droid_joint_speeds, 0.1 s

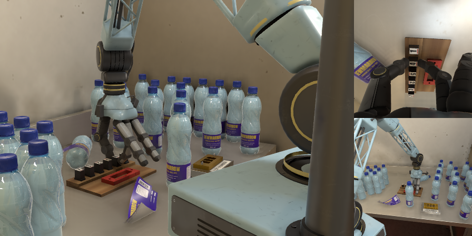R joints -16 38 -21 107 21 39 147, 700 0 47, 0 0 -100, -96 -28 0, 18, tips 0 -21 176, 30 121 161, 0 20 178, -30 125 157. Torso joints 526. Camera -251 572 395, 75 -63 -21, -64 -77 1

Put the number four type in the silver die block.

[-0.01, -0.03, -0.02, -0.01, -0.02, 0.04, 0.01, 1.00, 0.000, 0.032, -0.016, 0.000, -0.042, 0.031, 0.000, -0.048, -0.026, 0.000, -0.011, 0.011, 0.000]
